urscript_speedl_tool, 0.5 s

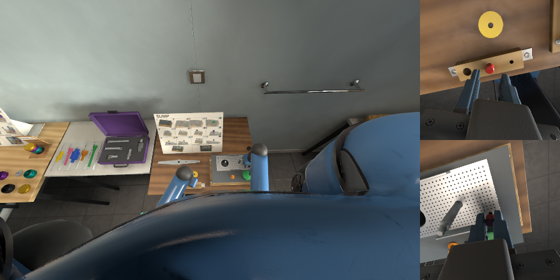R 232 847 269, 0 100 0, 100 0 -5, 14. L -118 879 166, 0 100 -1, 92 0 -39, 32. Base. Camera 952, 0 89 47, 100 0 0

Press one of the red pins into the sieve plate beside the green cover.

speedl(in_tool([0.000, 0.000, 0.023, 0.00, 0.00, 0.00]), a=5) # right
rq_move(255) # right
speedl(in_tool([0.000, 0.000, 0.000, 0.00, 0.00, 0.00]), a=5) # left
rq_move(168) # left
set_base([0.000, 0.000, 0.000])
